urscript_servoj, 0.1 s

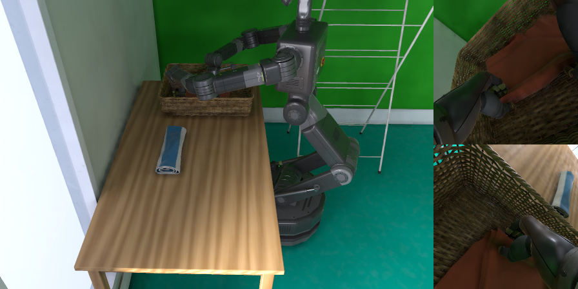R joints 73 10 -87 85 81 -74 -38, 407 48 39, 12 -32 -94, -34 87 -34, 14, tips 15 32 124, 21 61 125, 4 61 125, -12 62 121, -28 63 110. L joints 79 30 -92 67 105 -48 -42, 577 115 39, -2 4 -100, -37 93 4, 15, tips 15 -31 124, 21 -62 125, 4 -62 125, -12 -62 122, -28 -63 109. Torso joints 270. Base. Camera -276 1598 1080, 32 -72 -62, -92 -40 0
servoj([1.2800, 0.1815, -1.5191, 1.4883, 1.4108, -1.2954, -0.6682]) # right
rq_move(218) # right
set_thumb([0.015, 0.032, 0.124]) # right
set_index([0.021, 0.061, 0.125]) # right
set_middle([0.004, 0.061, 0.125]) # right
set_ring([-0.012, 0.062, 0.121]) # right
set_little([-0.028, 0.063, 0.110]) # right
servoj([1.3709, 0.5319, -1.6007, 1.1670, 1.8241, -0.8445, -0.7311]) # left
rq_move(214) # left
set_thumb([0.015, -0.031, 0.124]) # left
set_index([0.021, -0.062, 0.125]) # left
set_middle([0.004, -0.062, 0.125]) # left
set_ring([-0.012, -0.062, 0.122]) # left
set_little([-0.028, -0.063, 0.109]) # left
set_torso([0.270])
set_base([0.000, 0.000, 0.0000])

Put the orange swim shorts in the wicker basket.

servoj([1.2807, 0.1790, -1.5181, 1.4888, 1.4102, -1.2959, -0.6650]) # right
rq_move(193) # right
set_thumb([0.015, 0.026, 0.124]) # right
set_index([0.021, 0.066, 0.125]) # right
set_middle([0.004, 0.066, 0.125]) # right
set_ring([-0.012, 0.067, 0.121]) # right
set_little([-0.028, 0.069, 0.110]) # right
servoj([1.3855, 0.5281, -1.6179, 1.1751, 1.8028, -0.8539, -0.7028]) # left
rq_move(186) # left
set_thumb([0.013, -0.024, 0.124]) # left
set_index([0.021, -0.067, 0.125]) # left
set_middle([0.004, -0.067, 0.125]) # left
set_ring([-0.012, -0.066, 0.122]) # left
set_little([-0.028, -0.068, 0.109]) # left
set_base([0.000, 0.000, 0.0002])
